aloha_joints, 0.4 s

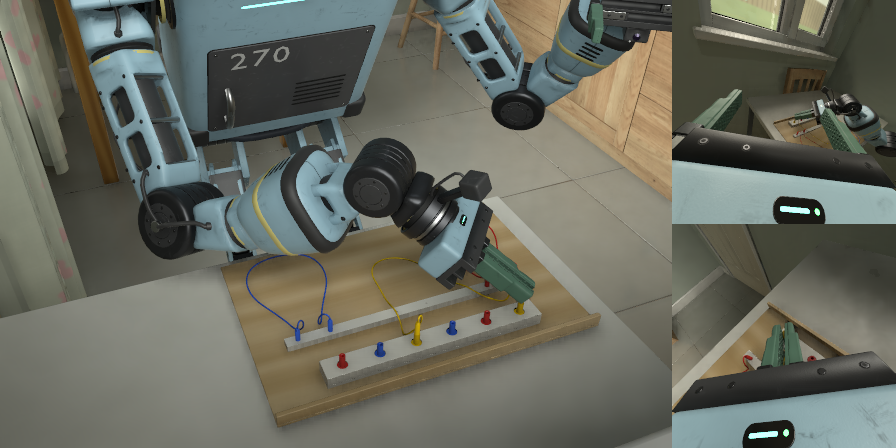R joints 70 -2 -42 93 -154 64 1, 593 119 819, 53 63 -56, 76 -65 -1, 5. L joints 35 30 46 134 -88 75 -20, 437 369 1023, 81 -59 -7, -59 -81 2, 110. Torso joints 323. Camera 1063 -271 1354, -75 26 -61, 35 94 -2
[0.613, 0.517, 0.796, 2.339, -1.539, 1.314, -0.354, 1.00, 1.217, -0.037, -0.736, 1.619, -2.695, 1.125, 0.020, 0.04, 0.323]

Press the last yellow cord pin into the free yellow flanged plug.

[0.614, 0.518, 0.794, 2.337, -1.540, 1.313, -0.354, 1.00, 1.205, -0.034, -0.742, 1.601, -2.699, 1.105, 0.013, 0.00, 0.323]
